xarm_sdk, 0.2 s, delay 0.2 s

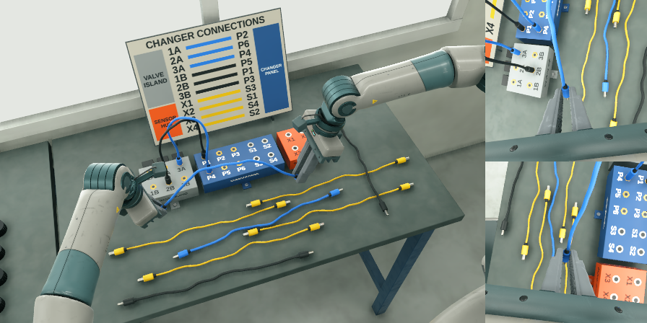R 597 4 98, 4 30 -95, 99 -17 -1, 13. L 662 357 115, 23 -29 -93, -97 -14 -19, 13. Base. Camera 43 413 1053, 55 -25 -80, -46 -89 -4
right.set_servo_cartesian([597.1, 4.2, 98.1, -179.5, -17.7, 80.2])
right.set_gripper_position(88)
left.set_servo_cartesian([662.2, 357.5, 115.4, -168.4, -18.6, -85.3])
left.set_gripper_position(89)
base.move(0.0, 0.0, 0.0)

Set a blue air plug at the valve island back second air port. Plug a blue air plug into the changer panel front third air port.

right.set_servo_cartesian([691.6, 56.5, 106.7, -179.9, -48.1, 80.4])
right.set_gripper_position(1)
left.set_servo_cartesian([759.3, 354.8, 125.2, -173.9, -48.7, -76.6])
left.set_gripper_position(0)
base.move(0.1, 0.1, 0.0)
